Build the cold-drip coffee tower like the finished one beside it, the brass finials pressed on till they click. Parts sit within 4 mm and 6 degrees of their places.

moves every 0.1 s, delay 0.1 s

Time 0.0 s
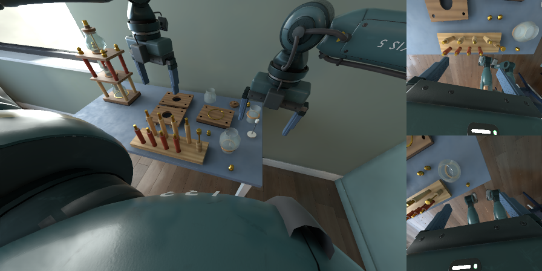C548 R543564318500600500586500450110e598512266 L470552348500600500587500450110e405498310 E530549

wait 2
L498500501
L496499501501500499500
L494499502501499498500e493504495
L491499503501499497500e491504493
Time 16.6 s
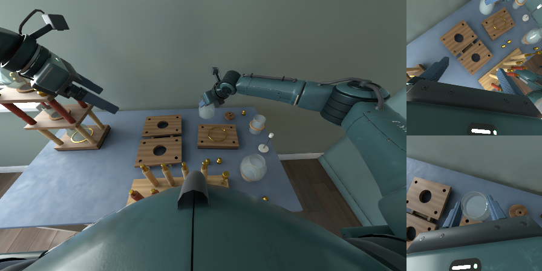C550 R508596383461575553581500559055e592543308 L438552329537586534567500426110e371537260 E497550

R521500455500491500500
R519502460499493500500
R515504470499496500500
R509508481
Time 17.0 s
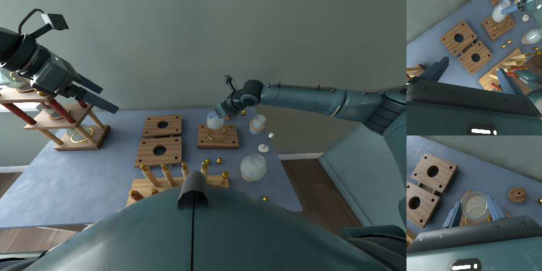C550 R517596365455575549574500568055e606543299 L438552329537586534567500426110e371537260 E497550

R505511490
R502512496
R500509498
R500505500
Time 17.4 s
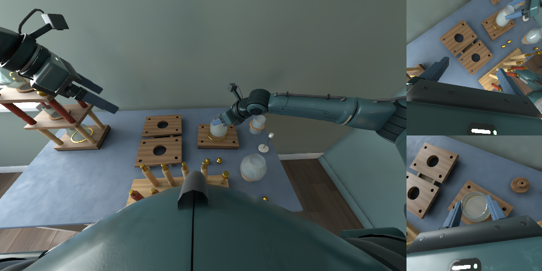C550 R519601361455575548573500568055e608545297 L438552329537586534567500426110e371537260 E497550

R500503500
hold
hold
hold
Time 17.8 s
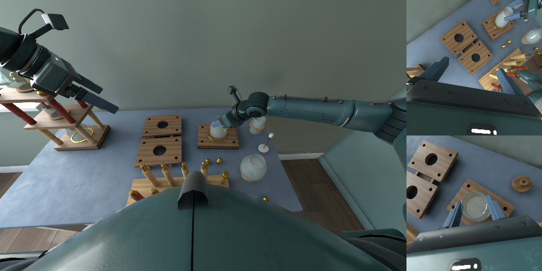C550 R519602361455575548573500568055e608546297 L438552329537586534567500426110e371537260 E497550

R500501500
R500503500
R499505500
R499505500
R500505500
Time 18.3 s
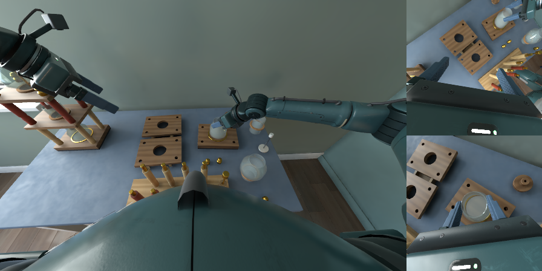C550 R518604361455575548573500568055e607547297 L438552329537586534567500426110e371537260 E497550

R500505500
R500506500
R500504499e499499501
hold
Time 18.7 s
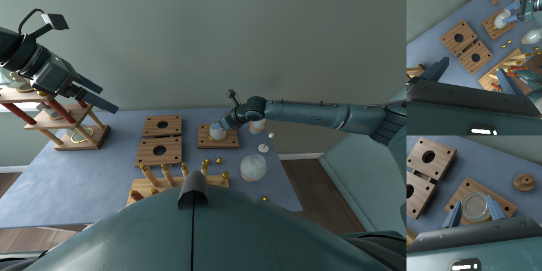C550 R518606361455575548573500568055e607547297 L438552329537586534567500426110e371537260 E497550

R500500500
hold
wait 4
R501499500500500500519
hold
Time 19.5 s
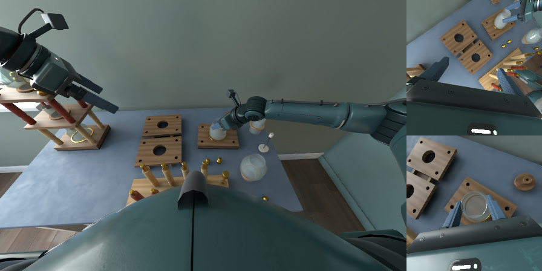C550 R519605361455575548573500568055e607547297 L438552329537586534567500426110e371537260 E497550

R500498500
R500496500
R500487500
R499477499
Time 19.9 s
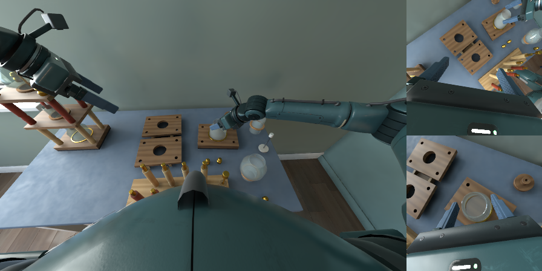C550 R519603361455575548573500568074e607546297 L438552329537586534567500426110e371537260 E497550

R497475494
R494479487500499500500
R489480476499497499500
R483479466498495497500
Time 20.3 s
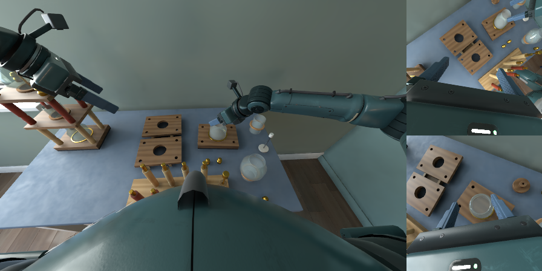C550 R517594357454575547572500569074e608543297 L438552329537586534567500426110e371537260 E497550

R480480459496493496500
R478482456495491495500
R477485455495489494500
R476486454495488494500
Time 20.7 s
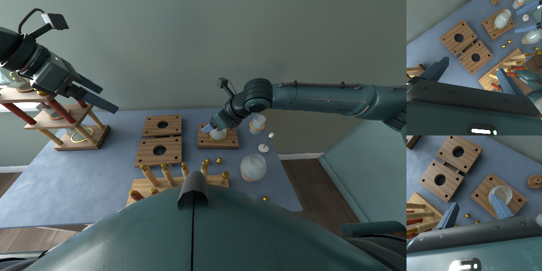C550 R506585336454581536562500579074e605537301 L438552329537586534567500426110e371537260 E497550

R476488453495487493500e477485515 Le500500500
R476489453495487493500e472482516
R475489454496486492500
R475490455496486491500
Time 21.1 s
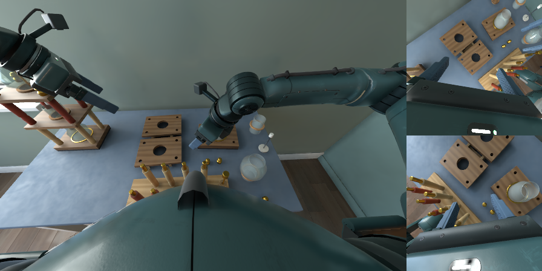C550 R494579315458588521545500589074e593530308 L438552329537586534567500426110e371537260 E497550

R478493461496487492500
R481496467497489494500
R486502477498492496500
R491506487499496498500
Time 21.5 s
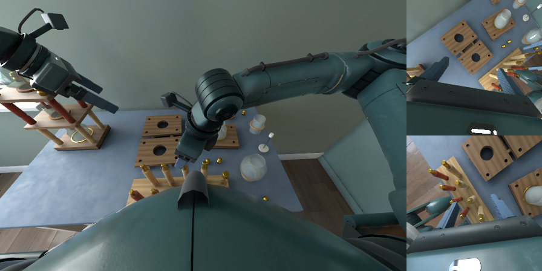C550 R486578301464593512531500595074e581526312 L438552329537586534567500426110e371537260 E497550

R496508495
R499506499
R500504500
hold
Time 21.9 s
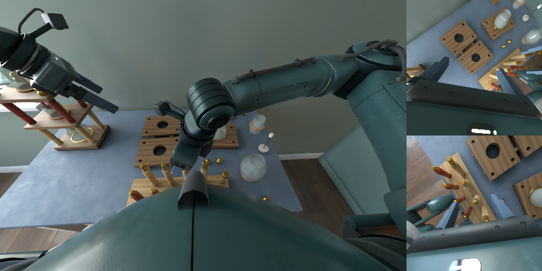C550 R485580299465593510529501596074e577528313 L438552329537586534567500426110e371537260 E497550

hold
hold
R500517500500500499466
R500535500
R500541500
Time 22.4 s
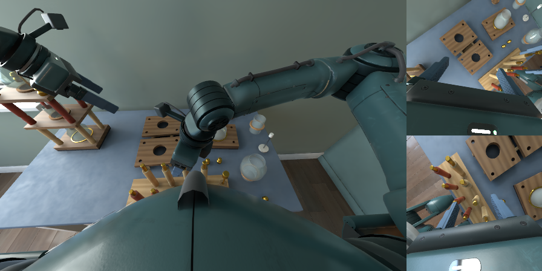C550 R485586299465593510529500596069e576532314 L438552329537586534567500426110e371537260 E497550

R500539500500500501500e500521500
R501526500
R501511500
R500503500
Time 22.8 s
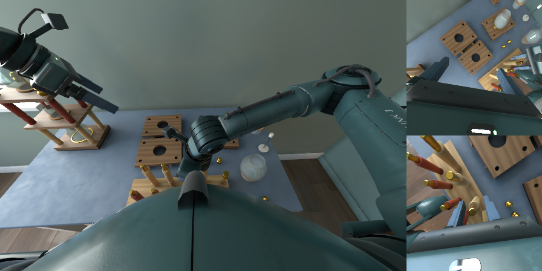C550 R485600299465593510529500596040e576538314 L438552329537586534567500426110e371537260 E497550

R500501500
hold
hold
R500500500500500500477
hold
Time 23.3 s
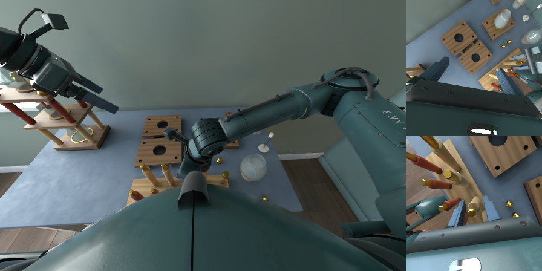C550 R485600299465593510529500596039e576539314 L438552329537586534567500426110e371537260 E497550

hold
hold
hold
hold
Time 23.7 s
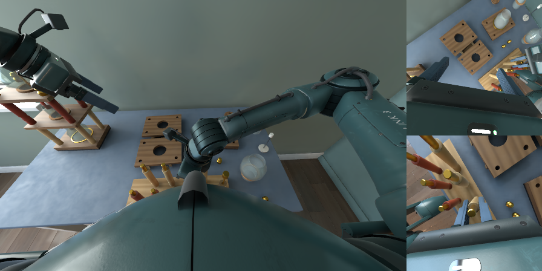C550 R485600299465593510529500596021e576539314 L438552329537586534567500426110e371537260 E497550

R500498500
R500488500
R500475500
R500462500
R500456501
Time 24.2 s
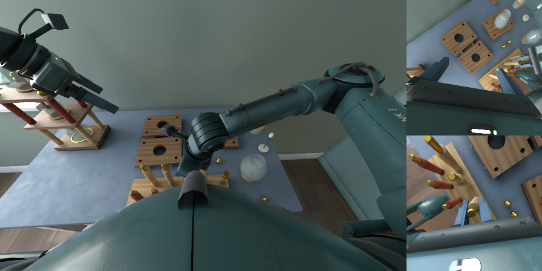C550 R485593299465593510529500596021e577533314 L438552329537586534567500426110e371537260 E497550

R500466506
R501483512
R503495525500504500500
R505501537500508500500e509498497
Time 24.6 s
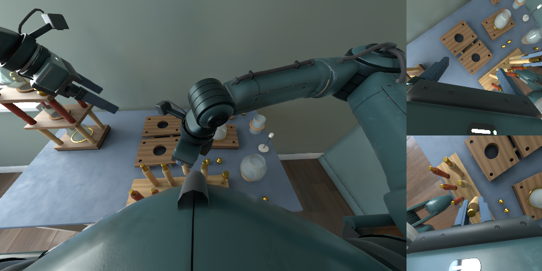C550 R485580303465593510529501596021e579528313 L438552329537586534567500426110e371537260 E497550

R507503547500511500500
R509503553500513500500
R510503555500514500500
R510503554501513500500
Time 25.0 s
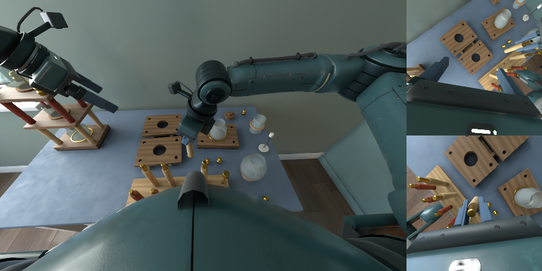C550 R488581321467593515543501590021e582528312 L438551329537586534567500426110e371537261 E497550

R510502554501513500500
R511503555501513500500e497500501
R511503555501512500500
R511503553501511500500
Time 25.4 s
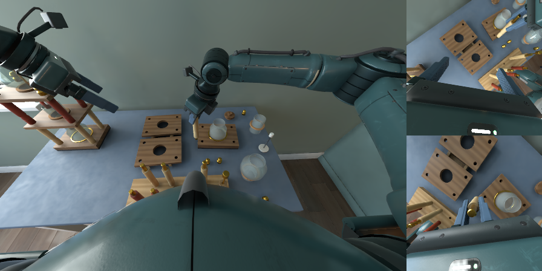C550 R494583349471593522562501578021e581530312 L438552329537586534567500426110e371537260 E497550

R511506549500510500500
R510508545500508500500
R507511532501505500500
R504512520501503500500
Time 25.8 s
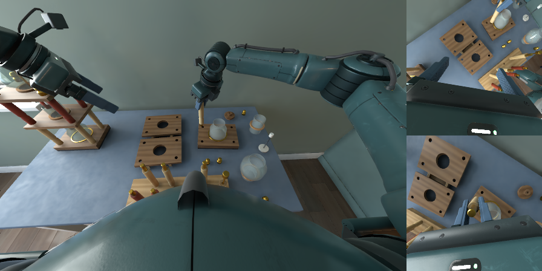C550 R500586369474593525572501569021e576534314 L438552329537586534567500426110e371537260 E497550

R501512509
R500510502e499503500
R500507499
R500504499
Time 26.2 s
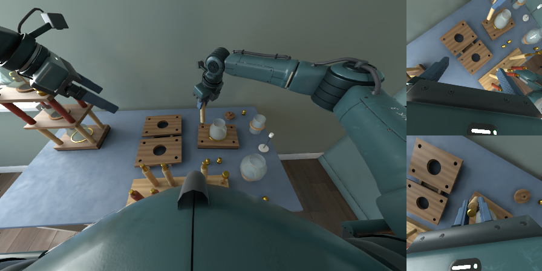C550 R500591373475593526573500568021e575536314 L438552329537586534567500426110e371537260 E497550

hold
hold
hold
R500501500
R499503500
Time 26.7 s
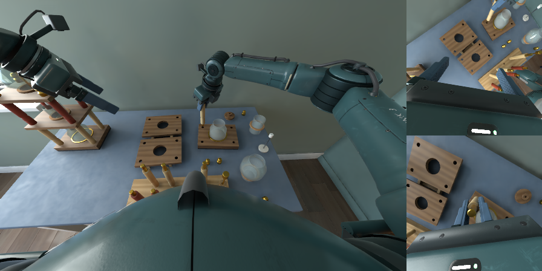C550 R500592372475593526573500568021e575537314 L438552329537586534567500426110e371537260 E497550

R499505500
R500506500
R500506500
R500505500
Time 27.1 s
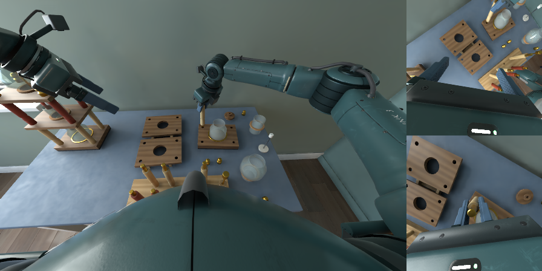C550 R500595373475593527573500568021e575538314 L438552329537586534567500426110e371537260 E497550

R500505500
R500505500
R500506500
R500506500
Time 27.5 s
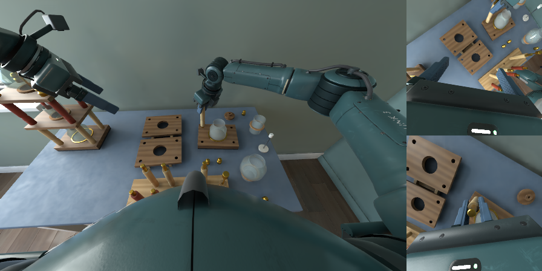C550 R500597373475593526573500568021e575539314 L438552329537586534567500426110e371537260 E497550

R500506500
R500505500
R500505500
R500504500
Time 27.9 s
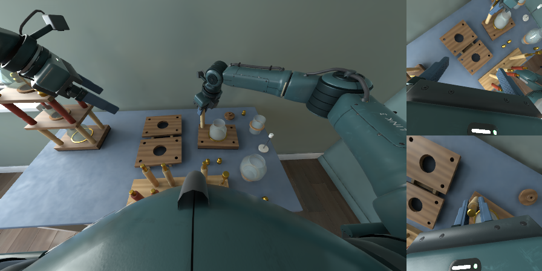C550 R500599373475593526573500568021e575540314 L438552329537586534567500426110e371537260 E497550

hold
R500501499
hold
hold
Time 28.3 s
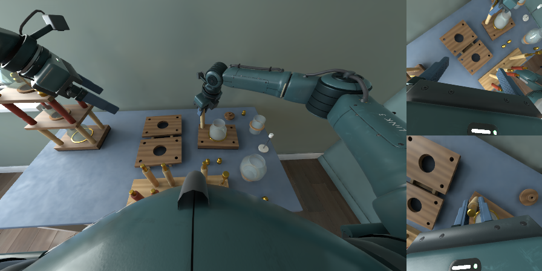C550 R500600373475593527573500568021e575541314 L438552329537586534567500426110e371537260 E497550

R500501500499500500519
R500500500
hold
R500497500
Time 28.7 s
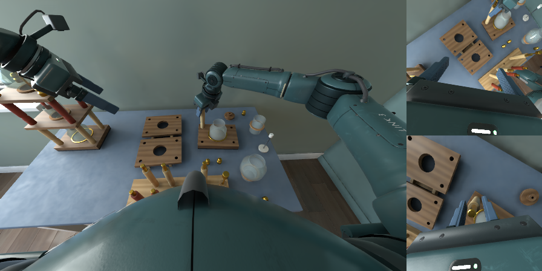C550 R500600372475593526573501568040e575541314 L438552329537586534567500426110e371537260 E497550

R500492500
R500485500e502490500
R500476500e501485501
R500470500e502483500
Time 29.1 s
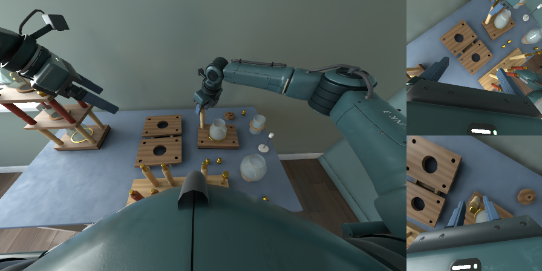C550 R500593372475593526573501568040e575536314 L438552329537586534567500426110e371537260 E497550

R500466500
R500467500
R500475494500498500500
R501484486500496500500
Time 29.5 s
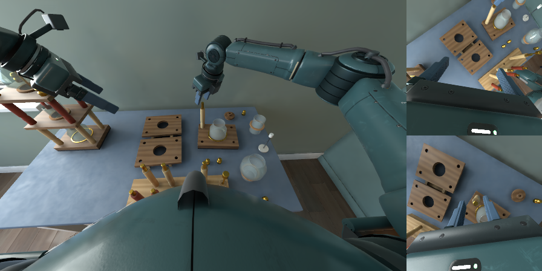C550 R500580371474593526572501569040e576530314 L438552329537586534567500426110e371537260 E497550

R501489473500492500500
R501492461500488500500
R501496453500485500500e524495492
R502498448500483500500
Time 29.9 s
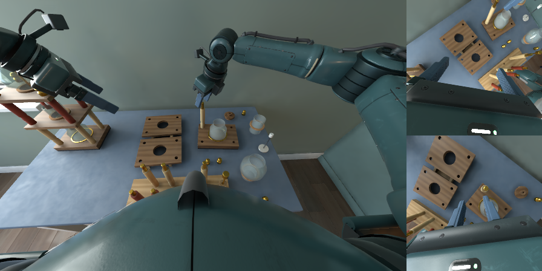C550 R500576356470593522560500580040e585528311 L438552329537586534567500426110e371537260 E497550

R501499446499482500500
R501499446499482500500
R501500445499482500500
R500500445499482500500e513498494
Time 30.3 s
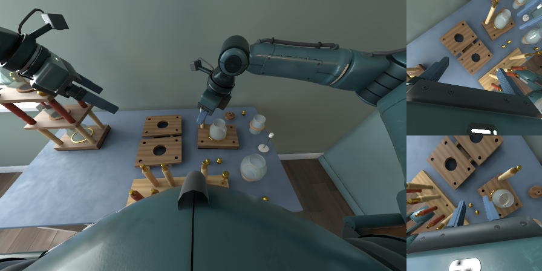C550 R500576335466593515540500592040e591529308 L438552329537586534567500426110e371537260 E497550

R500501445499482500500
R500501447500483500500
R500502451500485500500
R500504457499487499500
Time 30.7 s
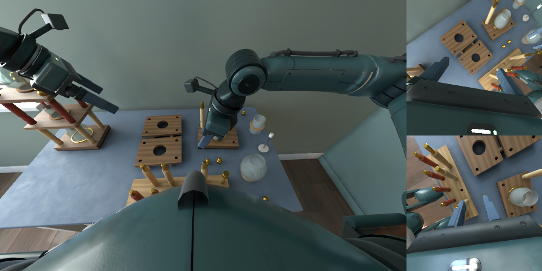C550 R500576312463593507515499599040e595528306 L438552329537586534567500426110e371537260 E497550

R499507469499491499500
R499510482499495500500
R500509492
R500507498
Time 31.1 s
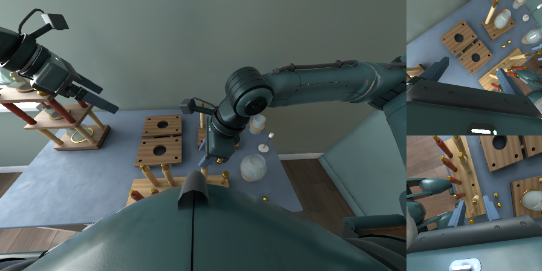C550 R500579300464593502504499600040e595530307 L438552329537586534567500426110e371537260 E497550

R500503500
hold
hold
R500518501e500505500
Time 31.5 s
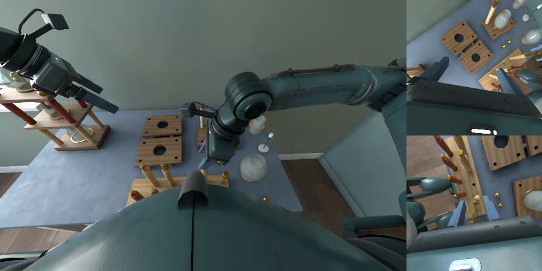C550 R500580300464593501504500600040e595531307 L438552329537586534567500426110e371537260 E497550

R500536501 Le501500501
R500542500
R500539499
R500527499
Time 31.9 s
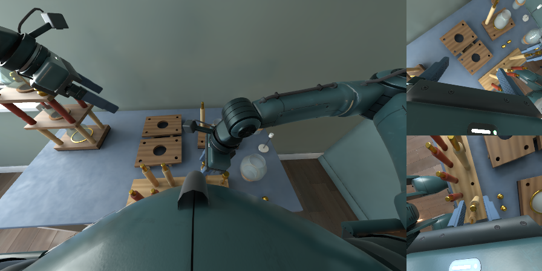C550 R500597300464593502504500600040e594539307 L438552329537586534567500426110e371537260 E497550

R500512501
R500503501
hold
hold
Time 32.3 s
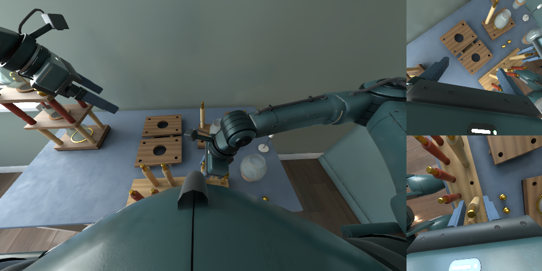C550 R500600300464593502504500600040e594541307 L438552329537586534567500426110e371537260 E497550

R500500500500500500477
hold
hold
hold
hold
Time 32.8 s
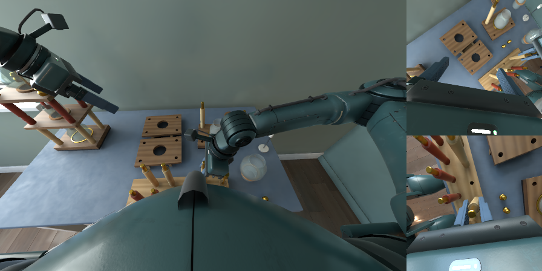C550 R500600300464593502504500600021e594541307 L438552329537586534567500426110e371537260 E497550

hold
R501493500
R500482500
R500469500
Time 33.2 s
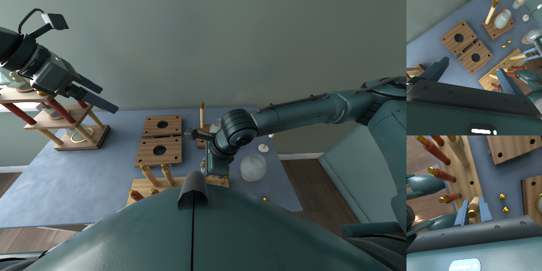C550 R500598300464593502504500600021e594540307 L438552329537586534567500426110e371537260 E497550

R500457500
R500459503
R499475508500502500500
R499490518500505500500
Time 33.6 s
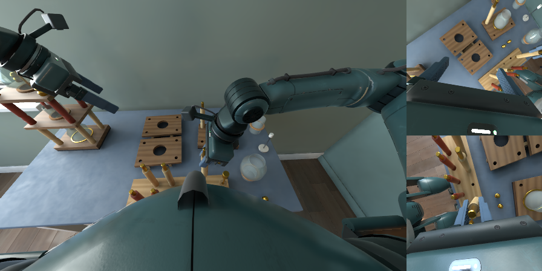C550 R500581302464593502505500600021e595531307 L438552329537586534567500426110e371537260 E497550

R498498531500510500500
R498502543500514500500
R498505550500516500500
R498506555501517500500e492502504
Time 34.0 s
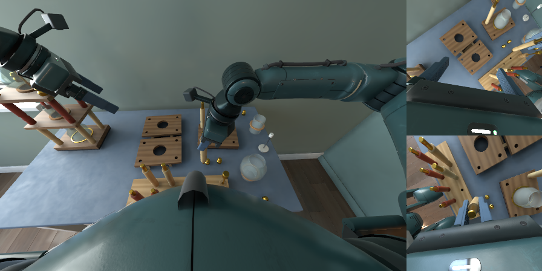C550 R499582319465593508523500597021e594532307 L438552329537586534567500426110e371537260 E497550

R498505555501517500500e489498505
R498506552501517500500
R498507549501516500500
R498510538501512500500
